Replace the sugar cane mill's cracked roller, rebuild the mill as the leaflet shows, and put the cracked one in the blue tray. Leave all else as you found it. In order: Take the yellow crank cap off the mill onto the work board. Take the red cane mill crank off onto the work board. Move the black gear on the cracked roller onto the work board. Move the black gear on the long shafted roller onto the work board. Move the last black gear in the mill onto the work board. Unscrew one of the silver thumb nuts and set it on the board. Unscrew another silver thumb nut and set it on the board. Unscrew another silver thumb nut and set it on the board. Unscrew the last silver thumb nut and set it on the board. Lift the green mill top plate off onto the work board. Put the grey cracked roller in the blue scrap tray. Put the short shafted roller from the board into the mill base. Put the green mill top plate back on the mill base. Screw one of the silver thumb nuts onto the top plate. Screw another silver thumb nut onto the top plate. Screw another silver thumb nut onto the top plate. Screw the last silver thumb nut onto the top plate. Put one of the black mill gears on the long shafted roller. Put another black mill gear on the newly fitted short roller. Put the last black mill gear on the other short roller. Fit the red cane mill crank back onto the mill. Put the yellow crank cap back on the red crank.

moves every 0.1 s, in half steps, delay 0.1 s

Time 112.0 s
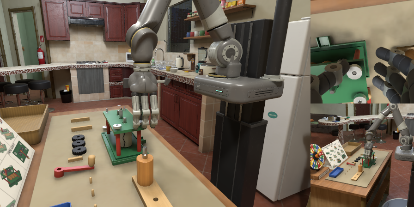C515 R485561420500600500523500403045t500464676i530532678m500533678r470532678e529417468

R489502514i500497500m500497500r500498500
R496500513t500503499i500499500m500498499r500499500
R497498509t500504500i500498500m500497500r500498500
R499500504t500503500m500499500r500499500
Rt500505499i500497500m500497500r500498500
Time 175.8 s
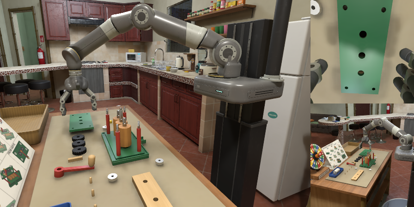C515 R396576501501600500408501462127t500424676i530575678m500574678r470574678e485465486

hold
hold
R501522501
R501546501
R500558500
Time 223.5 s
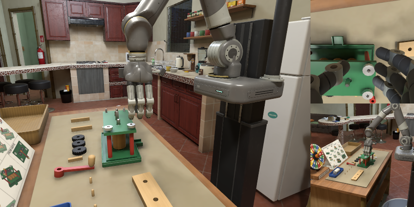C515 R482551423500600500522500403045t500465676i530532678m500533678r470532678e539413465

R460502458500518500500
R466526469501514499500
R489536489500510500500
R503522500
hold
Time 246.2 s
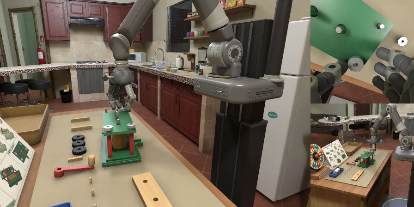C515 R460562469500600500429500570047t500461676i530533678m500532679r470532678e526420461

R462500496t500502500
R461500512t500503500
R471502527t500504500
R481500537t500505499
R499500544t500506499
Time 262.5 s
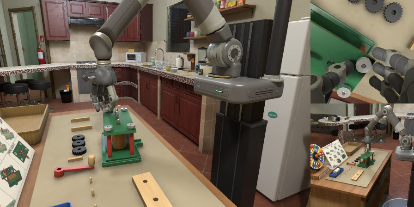C515 R444561462500600500429500571037t500471676i530527677m500531678r470527677e517426458

Rt500496500m500501500
Ri500502500
Rr500501500
R496500499i500501500
R475502500
R455502504
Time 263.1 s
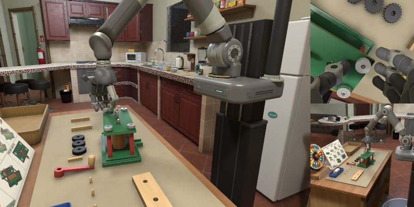C515 R443561462500600500429500571044t500465676i530532678m500533678r470532678e517426458

R451502511
R458500518
R471500530
R481500540t500504499
R497500550t500506499
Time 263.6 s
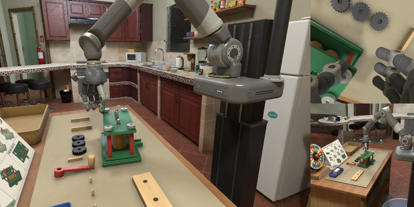C515 R432562465500600500429501571048t500461676i530532678m500533678r470532678e510432458

R516500552t500506499
R539500546t500504499
R546500525t500500501
R544502501t500498501
R538500487t500497501
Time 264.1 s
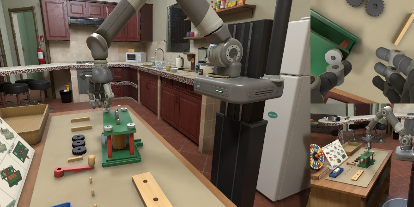C515 R437562474500600500430500571040t500469675i530532678m500533678r470532678e512430463

R532500473
R521500461t500494501
R504502456t500495501
R487502459t500496500
R471500472t500498500
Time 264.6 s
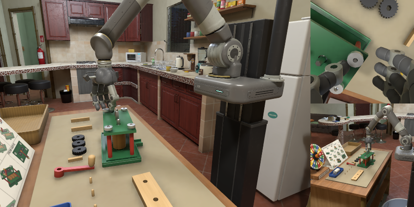C515 R442562465500600500429500570045t500465676i530532678m500533678r470532678e516427460

R466500484
R462500499
R462500513t500501500
R469500529t500503500
R481500540t500505499
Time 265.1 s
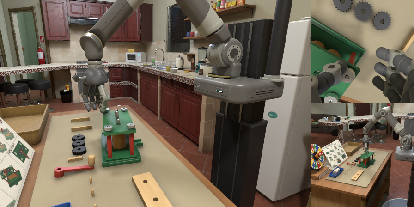C515 R433562463500600500429500571049t500460676i530532678m500533678r470532678e511431458

R498500548t500506499
R516502552t500507499
R539502549t500505499
R549500530
R545502502t500498501
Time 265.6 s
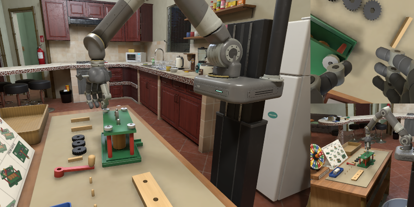C515 R435562474500600500430500571040t500469675i530532678m500533678r470532678e510431462

R537502485t500497501
R529500473
R521500461t500495501
R505500455t500494501
R491500458
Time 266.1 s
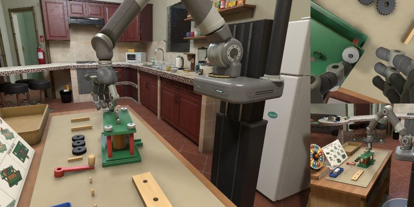C515 R443562468500600500429500571042t500467676i530532678m500533678r470532678e516427461

R488500475
hold
R500500503t500501500
hold
hold
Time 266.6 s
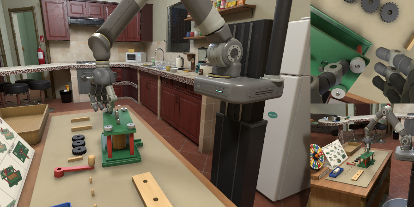C515 R441562464500600500429500571045t500464676i530532678m500533678r470532678e515427458

Rt500501500
R491498494
R474498483
R460500487
R455502504
R462502522
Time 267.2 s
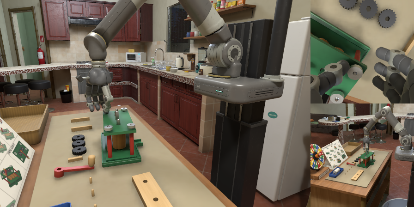C515 R437562461500600500429500571045t500464676i530532678m500533678r470532678e513430457

R472500537
R488498547
R506498551t500502499
R528500543
R541500526
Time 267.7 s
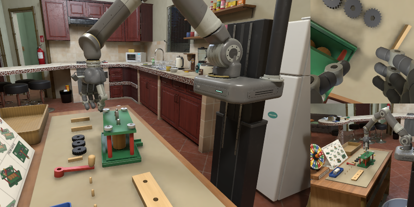C515 R430562471500600500429500571043t500466676i530532678m500533678r470532678e509433461

R545500505
R542500491
R536502477t500497501
R526500467
R512500459t500496501
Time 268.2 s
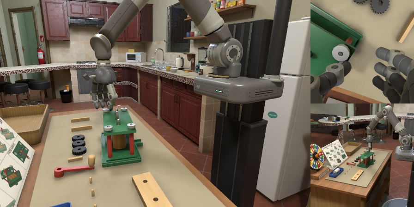C515 R441562472500600500429500571041t500468675i530532678m500533678r470532678e515427462

R495500456t500497501
R478500465t500498501
R467502476
R462502491
R459500505t500502500
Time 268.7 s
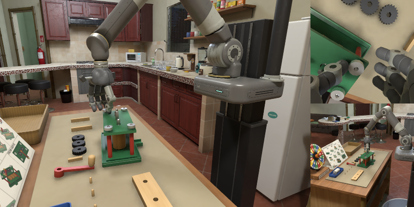C515 R439562463500600500429500571047t500463677i530532678m500533678r470532678e514429457

R466500520
R474500536t500504499
R489500545t500505498
R508500549t500506498
R528500549
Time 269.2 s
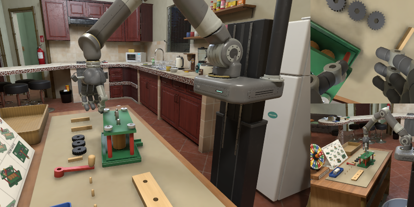C515 R430562466500600499430501571048t500462677i530532678m500533678r470532678e509433459

R546500545t500504499
R547500515t500498501
R541502492t500497501
R534500480t500497501
R526500467t500495501
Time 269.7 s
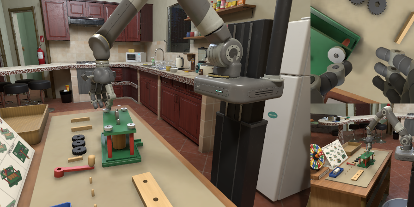C515 R439562474500600500429500571040t500470675i530532678m500533678r470532678e513428462

R513500457t500494501
R496500455t500494501
R478500462
R467502474t500498501
R462502491
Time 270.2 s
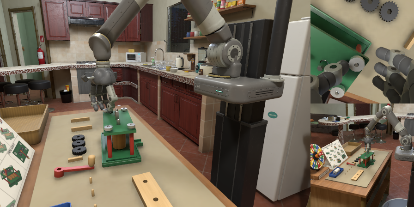C515 R441562464500600500429500570046t500463676i530532678m500533678r470532678e515428458

R460500506t500501500
R466500520t500502499
R474500536t500505499
R489500545t500506499
R506500551t500507499
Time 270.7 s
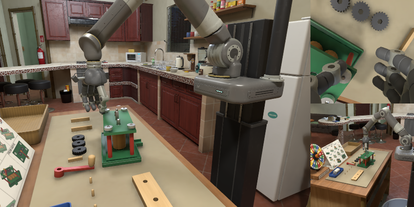C515 R432562465500600500429501571049t500460677i530532678m500533678r470532678e509433458

R525500549t500507499
R543500550t500509498
R557500550t500510498
R563500533t500509498
R554500508t500508498
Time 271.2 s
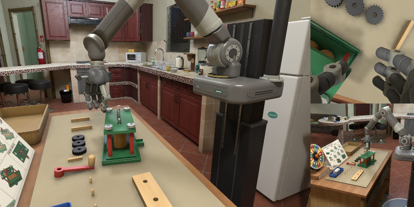C515 R435562470499600499432500573046t500463676i530532678m500533678r470532678e512430461

R539500482t500505499
R526500470t500499500
R512500462t500494502
R501502467t500491502
R495502482t500492502
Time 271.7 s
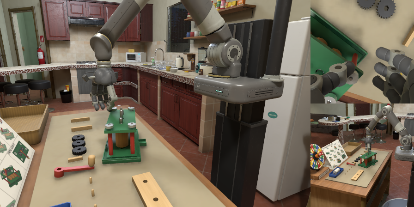C515 R442562466500600500430500572036t500473674i530532678m500533678r470532678e515427459

hold
R501498501500498500500
hold
hold
R500480500
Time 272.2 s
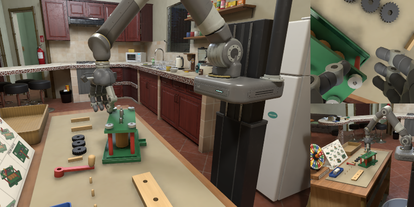C515 R441562464500600500429500570043t500466676i530532678m500533678r470532678e515428458

R503460500
R508456494
R511464489
R508480491
hold
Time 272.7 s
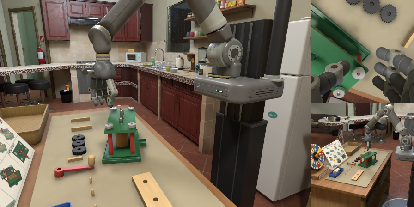C515 R443554462500600500429500570044t500466676i530532678m500533678r470532678e520424458

hold
hold
R500476500500504500500
R507456504500510500500
R527470524500514500500
